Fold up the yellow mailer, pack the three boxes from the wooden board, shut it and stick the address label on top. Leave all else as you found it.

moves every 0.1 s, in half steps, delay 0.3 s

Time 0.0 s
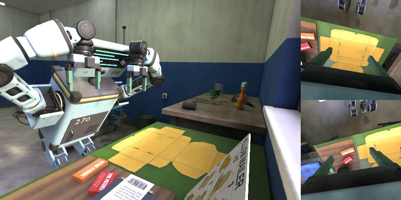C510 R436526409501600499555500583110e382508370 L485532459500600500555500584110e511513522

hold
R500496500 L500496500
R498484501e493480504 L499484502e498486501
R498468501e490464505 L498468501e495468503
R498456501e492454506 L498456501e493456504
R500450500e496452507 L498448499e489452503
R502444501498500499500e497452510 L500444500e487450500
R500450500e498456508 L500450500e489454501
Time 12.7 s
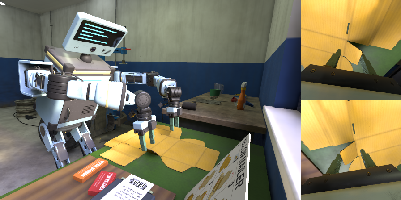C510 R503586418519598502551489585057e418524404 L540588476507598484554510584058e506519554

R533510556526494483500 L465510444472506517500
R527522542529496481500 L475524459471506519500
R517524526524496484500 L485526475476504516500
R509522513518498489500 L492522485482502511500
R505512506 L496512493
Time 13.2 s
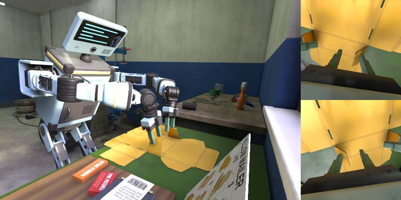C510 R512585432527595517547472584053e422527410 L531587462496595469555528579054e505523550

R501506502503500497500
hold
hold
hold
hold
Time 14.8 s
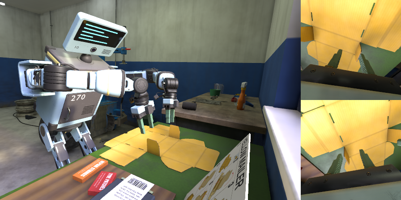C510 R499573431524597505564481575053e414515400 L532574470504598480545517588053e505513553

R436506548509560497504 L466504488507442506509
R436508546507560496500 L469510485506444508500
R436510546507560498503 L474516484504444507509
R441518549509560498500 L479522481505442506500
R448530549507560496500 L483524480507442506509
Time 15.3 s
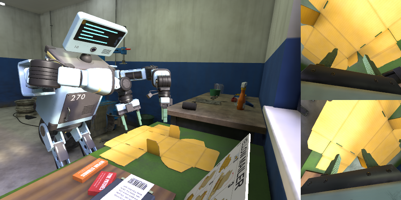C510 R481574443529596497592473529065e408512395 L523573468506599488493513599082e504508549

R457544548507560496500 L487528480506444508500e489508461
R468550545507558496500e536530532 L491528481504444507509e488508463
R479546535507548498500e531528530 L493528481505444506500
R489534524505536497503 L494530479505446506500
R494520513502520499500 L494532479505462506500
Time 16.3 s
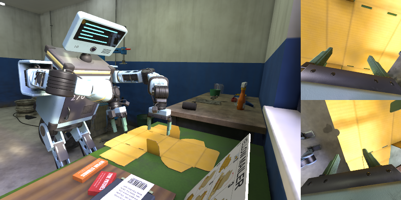C510 R464589462527595483580468449071e417521403 L516587458500600501416499554109e498514530

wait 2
R501518498498500499500 L495534503
R503536497 L493564504
R506544495499500498500 L494562505
R509538492499500496500 L500538500
R513524491499500498500 L500528500
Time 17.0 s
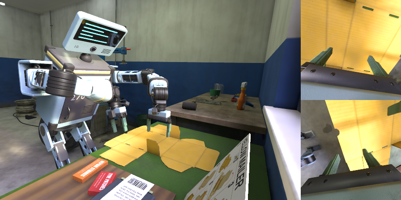C510 R464590461527595482580468450071e418521403 L515590457500600501415500553109e498516529

R515510490499500498497 L498532501
R515490492497500495500
R513474491495500494491 L498534501
R512456493
R520444487499500498490
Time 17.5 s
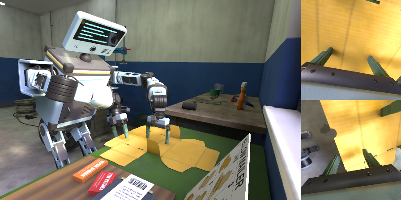C510 R466598460529594481579465450070e418526404 L515598458500600500415500553108e498521529

R529444481
R541450475499502496492
R548460471497502495500e497470497
R554474466497502495496e498474499
R556490465496500493500e501490502
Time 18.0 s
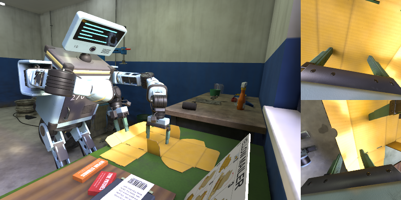C510 R468587458531593480579463451054e417520403 L515598458501600500415500553108e497521528

R557502463494500492500
R555518464495500494500
R551528467
R539532474
R524528484
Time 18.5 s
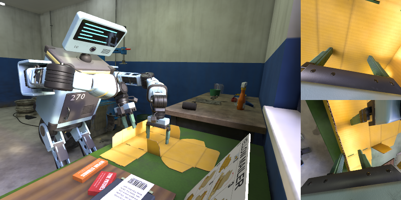C510 R480580451535591477577459452043e417516403 L515598458500600500415500553108e498521528

R499504498501500502500
R478484510503500505497
R470476518505500506500
R464476523504500507494 L497526503501502498490
R464472523505500510500 L497486503500500494500
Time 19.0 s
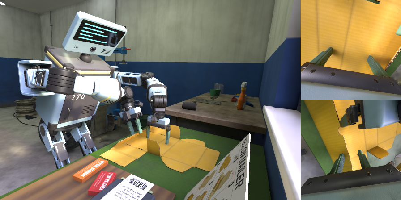C510 R487585447535591477577458452043e418519404 L515598458500600500415500553108e498521528

R461468518507502512500 L497440503498500487480
R449464495501504511500 L500396506494498484500
R433468474492506506500 L494390521496498484488e508418538
R421482458488508505500e463472470 L483418549496498484500
R418498453488510505500 L474450580498498485489
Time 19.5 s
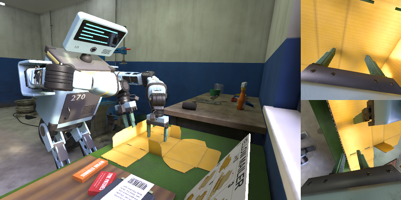C510 R477577452528594481580467450036e416515402 L515593458505600500415504553087e499517530

R433504459488508505500 L470478600498496487500
R452504471491504503500 L469494605498496487488
R475504486 L468504607498498487500
R491502495 L468506607498498485488e500480590
L468504607498498485500e495484586
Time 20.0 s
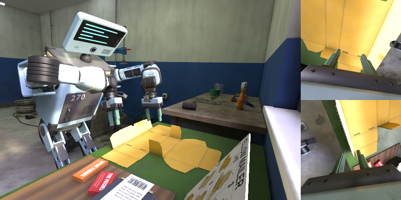C510 R458573443522593471578465448036e406509394 L509574473519598497416518551064e502499549

L469504603500498487495e493492586
L475504584499498489500e493502571
L482504561500498492500e493500550
L490502533501498496500e496500526
hold
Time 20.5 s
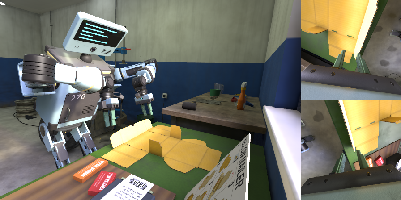C510 R455574441521593469578465448036e405509393 L501575502532594494418531548035e502495574

hold
hold
hold
hold
R511524484499500498497 L505526489499500498497
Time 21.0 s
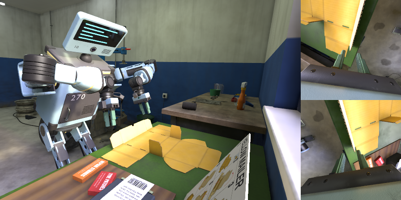C510 R455574441521593469578465448036e405509393 L498575510536593494419534547035e501495581

R523546471499498496495 L512550481497498497500
R526562470499496496500 L518564480499498498500
R525562480 L521560485499498498500
R517552491499496498500 L517550491497498497500
R512536495499496498469 L512534493497500497469
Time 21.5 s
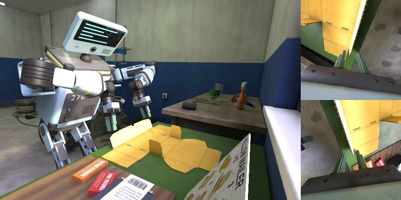C510 R458580437523592469578463449031e404512392 L500582508537593494419536546032e502498578

R506520495 L506518495
L501506498500500500500
hold
R499502502500500500500
hold
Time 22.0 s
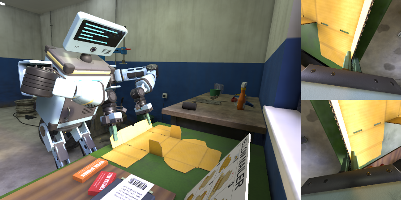C510 R462590434525591468578461451003e405519392 L503592505539592493419538545003e505505573

R500500500500496500500 L502500499502504501500
R507498498493478504500e507484506 L508496494507522496500
R514494494485458508500 L513494491515542492500e500504500
R518494495482448511500 L514492488518550489500e501510502
R522494496482446511500 L515492484518552489500
R521494498482446511500 L513492483520554489500
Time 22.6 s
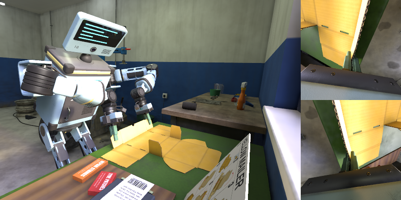C510 R463589434527591467583461461002e405518392 L504591505540591492426538555002e504505573

R523494501480444511500 L512494481520554489500e501502496
R522496504480444511500 L508494479518554489500e502506501
R521496506483446509500 L506494481518552489500
R519498508483446509500 L504496478518552489500
R518498510482446511500 L502496478518554489500e500496494
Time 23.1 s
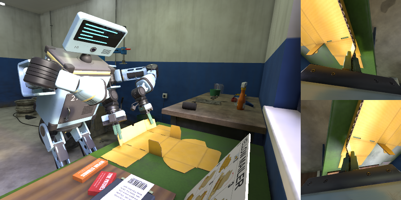C510 R468587433533588467594469513002e407512394 L508589500544589487466530589002e505505573

R517500511482446511500 L501498477520554489500e502506494
R517500513482446511500 L498498479520552489500e500496492
R514500515483446509500 L496498480518552489500
R514502517483446509500e509480513 L494500479518554489500e500498494
R511502518482444511500 L491500481520554489500e502506499
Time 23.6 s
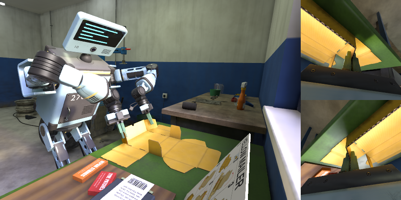C510 R474586435540586469579485560002e409507397 L508587494545587479516515598002e505504571

R509504519482444511500 L491502483520554489500
R507504519482444511500 L488504484520554489500
R505506518482444511500 L488504486520554489500e500498494
R503506520483446509500 L487504488520552489500e501506496
R501508519483446509500 L484506489518552489500e501496498
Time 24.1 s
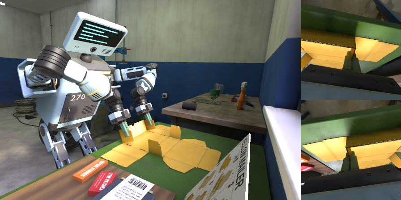C510 R478585440545586475541505591002e412501401 L506587489542586473561495579002e505504568

R499508518482444511500 L483506493520554489500e498490493
R497510518482444511500 L483506495520556489500e500504500
R493510517483446509500 L484508497520554489500e501502502
R491510516482446511500 L482510499520554489500
R489510516482444511500 L483510501520554489500
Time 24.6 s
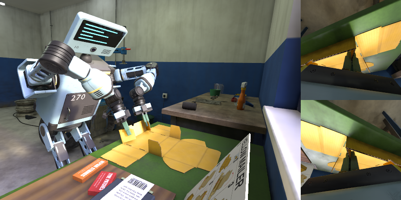C510 R479586446546587482492524597003e414497405 L501588485537587468589477539002e504502565

R488510511485448510500 L484508504519552491500
R491508503492468506500 L492506506512532493500
R491506502497482503500
R494506500
hold
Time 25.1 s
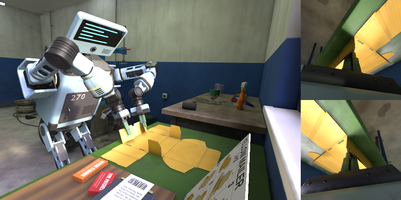C510 R477588451544589488450536579003e416493410 L496589484531589467594465493003e504500563

R496506499502494501500 L501504502501504502500
R498504493507510498500 L508502502496488505500
R502500486514530494500e492510485 L516500503489468509500
R504498478517544491500 L522498504485456510500
R506498475518548489500 L523496507483452509500
R504498474518548489500 L524496509483450509500
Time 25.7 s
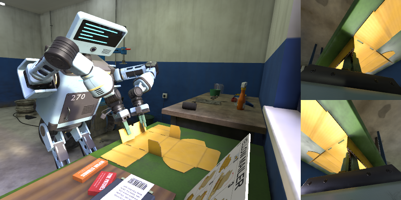C510 R477588451544589488452535580003e416493409 L496589484531589467594466496003e504500563

R502498473520550489510 L524498511482450511510e504516522
R499498475520550489505 L523498513482450511505e503516520
R499498477520548487511 L519496512483450509511e503514518
R497498480518548489500 L515496513483452509500e502516513
R496496480517550491528 L515496513483452509527e502514513
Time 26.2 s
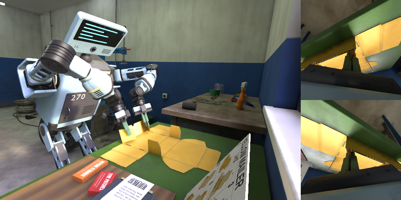C510 R478586446545587482494524597008e414497405 L501588485536588469589478540008e505505567

R495498482517550491500 L514498515483450509500
R491498483515546490500 L510498515483454509500
R488478492509528492500 L500480515489472507500
R483458501504508499500e483470495 L490458514
R477432501505500506500e469452491 L487432521502498507500
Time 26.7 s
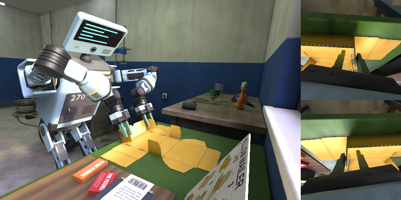C510 R477586440545586476540505592034e412502401 L506587489542587473562494578034e505510571

R472422490509500513522e453446482 L495424530508500515522
R480444454515500521500 L532444539512502522500
R492480421519498527536 L567478543514502529539
R504506403521498529500 L585506544516502532500
R508522404521498529530 L587522538516502532532
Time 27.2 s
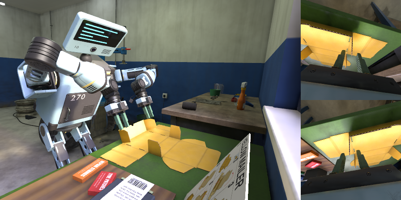C510 R472573439541588477551499586042e405494397 L505574494538589476551501586039e504504578

R510546417521500529500 L578546532516500532500
R512566433519500527518 L565564521514500529518
R512566453517498522500 L547564512512500524500e513528458
R509548471512498516500 L530548505509502517500
R504524487 L514524502
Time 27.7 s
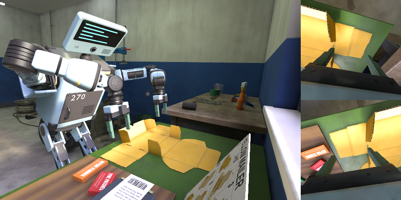C510 R472575416516599495551496586100e395501389 L525577505511599489552504586099e503507585

R501508496 L503508503501500502500
hold
hold
hold
hold
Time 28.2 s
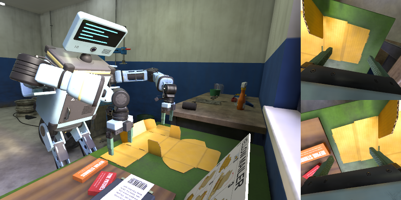C510 R473585409504600505550494586110e400510389 L532587507497600495552506585110e505512578

R502500499
hold
R501500498499500502500
R500500500
hold
